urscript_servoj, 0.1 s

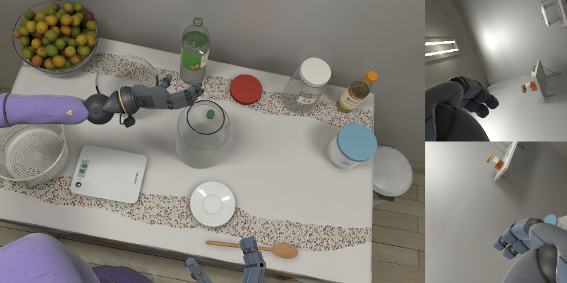R joints 81 30 -44 138 -140 80 -18, 404 -25 1420, 29 95 8, 92 -25 -31, 83, tips 17 -11 104, 26 92 107, 7 92 107. L joints 39 68 -43 109 -56 -17 65, 591 350 1207, 97 21 -12, -24 83 -50, 83, tips 17 11 104, 26 -92 107, 7 -92 107. Torso joints 438. Camera 307 -28 2046, 29 24 -93, 81 -57 10
servoj([1.4081, 0.5264, -0.7702, 2.4150, -2.4450, 1.3994, -0.3224]) # right
rq_move(0) # right
set_thumb([0.017, -0.011, 0.104]) # right
set_index([0.026, 0.092, 0.107]) # right
set_middle([0.007, 0.092, 0.107]) # right
servoj([0.6888, 1.1823, -0.7498, 1.9029, -0.9802, -0.2921, 1.1401]) # left
rq_move(0) # left
set_thumb([0.017, 0.011, 0.104]) # left
set_index([0.026, -0.092, 0.107]) # left
set_middle([0.007, -0.092, 0.107]) # left
set_torso([0.438])

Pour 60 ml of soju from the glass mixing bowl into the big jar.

servoj([0.6244, 1.1735, -0.7996, 1.8701, -0.8204, -0.5088, 1.3072]) # left
